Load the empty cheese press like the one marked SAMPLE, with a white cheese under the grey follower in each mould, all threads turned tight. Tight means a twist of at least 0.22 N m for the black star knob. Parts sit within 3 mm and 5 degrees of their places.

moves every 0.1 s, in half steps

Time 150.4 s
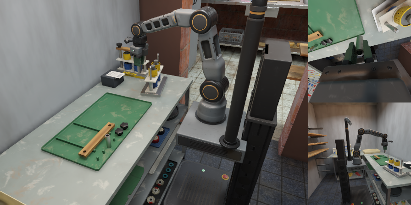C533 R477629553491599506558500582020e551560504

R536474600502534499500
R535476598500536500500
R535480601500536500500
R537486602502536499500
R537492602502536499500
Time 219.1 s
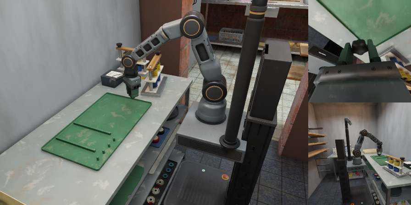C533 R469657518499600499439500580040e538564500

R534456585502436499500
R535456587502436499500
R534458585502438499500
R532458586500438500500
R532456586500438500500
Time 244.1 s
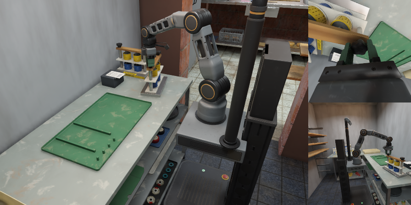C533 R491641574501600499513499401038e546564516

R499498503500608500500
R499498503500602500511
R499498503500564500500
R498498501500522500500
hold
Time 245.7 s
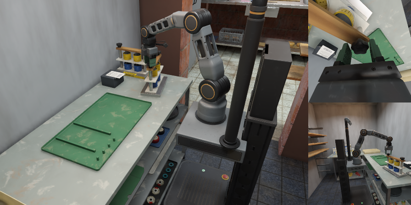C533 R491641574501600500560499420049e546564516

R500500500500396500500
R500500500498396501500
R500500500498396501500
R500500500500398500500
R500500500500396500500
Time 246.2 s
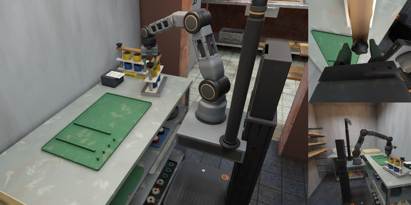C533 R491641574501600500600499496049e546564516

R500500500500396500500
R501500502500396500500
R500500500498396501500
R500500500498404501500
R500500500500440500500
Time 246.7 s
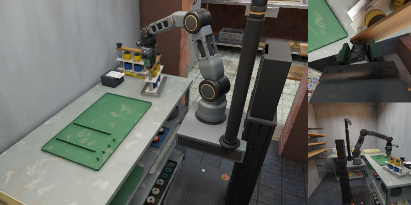C533 R491641574501600499556500583049e546564516

hold
hold
R500500500500500500484
hold
hold
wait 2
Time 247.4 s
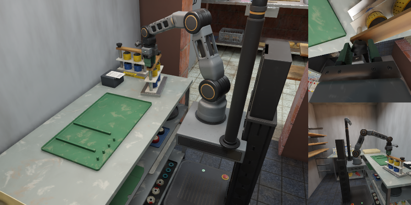C533 R491641574501600499552500585039e546564516

hold
R500500500500506500500
R500500500500540500495
R500500500500574500500
R500500500500590500500
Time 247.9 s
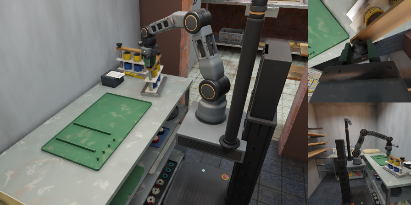C533 R491641574501600499574500567038e546564516

R500500500500594500500
R500500500500594500500
R500500500500594500500
R499500498500592500500
R497500499500592500500
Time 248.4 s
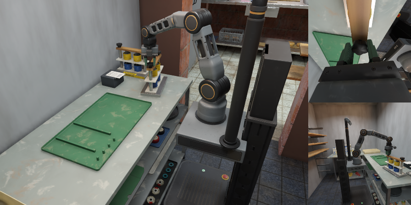C533 R491641574500600499599500485038e546564516

R497500499499594498500
R497500499499594498500
R497498499500594500500
R497498499500590500500
R497498499500576500500
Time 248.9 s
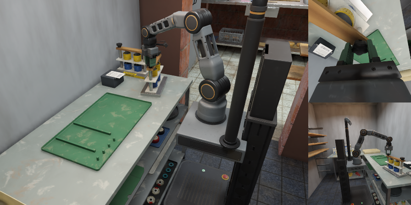C533 R491641574500600499551499414038e547564516

R496498500499562498500
R496498500499558498500
R496498500500552500500
R496498500501532502500
hold
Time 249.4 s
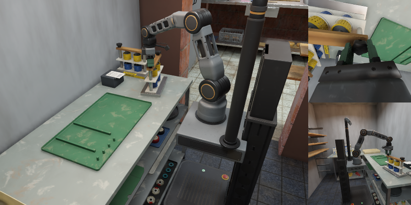C533 R491641574501600499507499400038e546564516

R497498502500504500500
hold
hold
R497498502501516502500
R497498502501528502500
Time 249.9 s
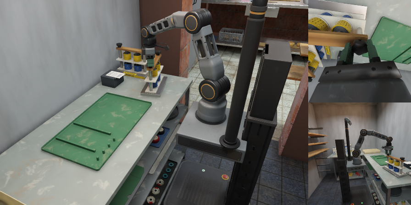C533 R491641574501600499502499400038e546564516

R497498502500522500500
hold
hold
R499498503501504502510
hold
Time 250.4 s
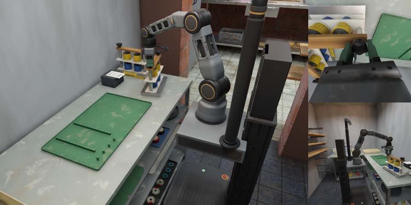C533 R491641574501600499493499400039e546564516

hold
R499498503500502500500
R500500500
hold
R499500498
hold
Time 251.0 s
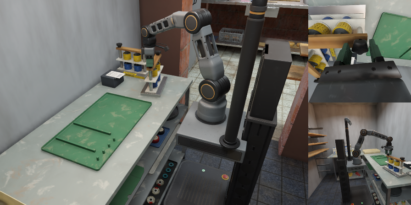C533 R491641574501600499492499400048e546564516

hold
hold
R498478501
R500456500500498500500
R507442500500488500500
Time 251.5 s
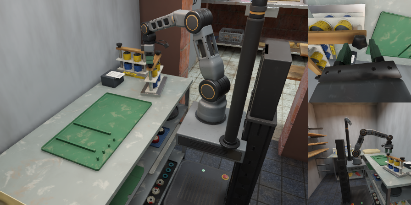C533 R491635574501600499494499400048e547564515

R517442501500474500521
R536458501500452500500
R552480500500430500500
R559492501500418500500
R560494502500414500500
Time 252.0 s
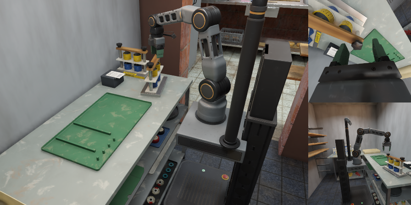C533 R503627574500600500550500413067e554561510

R559494501500414500500
R561494500500414500500
R562496501502414499500
R560496502501414497500
R559496501499414498500
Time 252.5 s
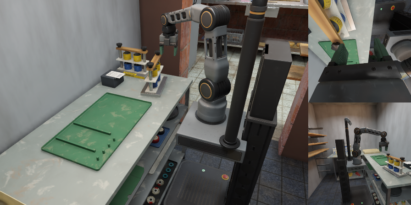C533 R520625575501600500597499477069e562558504

R559494501500414500500
R561494500500414500500
R561496500499414498500
R560496502499414498500
R560494502500414500500
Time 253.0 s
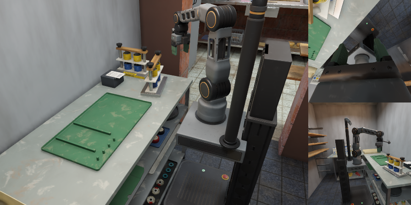C533 R537624575500600500583500555069e566558498

R555494501500420500500
R548496501500430500500
R536498501500446500500
R528500499501460497500
R516500499501476497500
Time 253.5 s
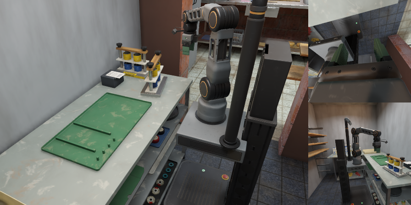C533 R548623575500600500544500590069e568557495

R506500501
R501500502500498500500
hold
hold
hold
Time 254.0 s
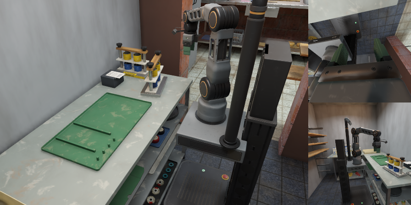C533 R548623575500600500542500591069e568557495

hold
hold
hold
hold
hold
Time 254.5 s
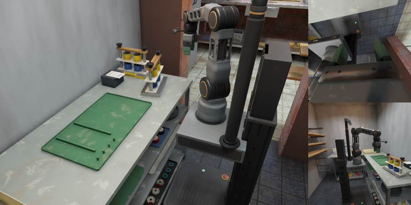C533 R548623575500600500542500591069e568557495

done
